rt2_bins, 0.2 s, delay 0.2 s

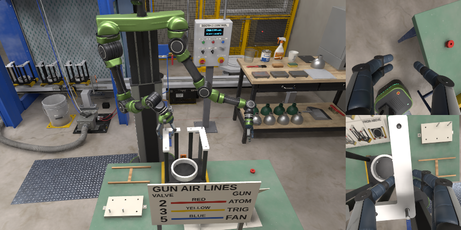R 517 35 321, 33 -9 -94, -20 -98 3, 34, tips 0 -25 145, 12 26 146, -12 26 147. L 424 673 106, 32 9 -94, 77 -61 20, 43, tips 0 31 145, 12 -30 146, -12 -30 146. Base. Camera 1596 -158 1221, -81 18 -56, 23 97 -2

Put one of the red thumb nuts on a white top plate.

0 128 128 128 128 128 128 153 128 127 129 128 128 128 128 128 128 128 128 128 128 128 128 167 128 128 128 128 128 128 128 128 128 128 128 128
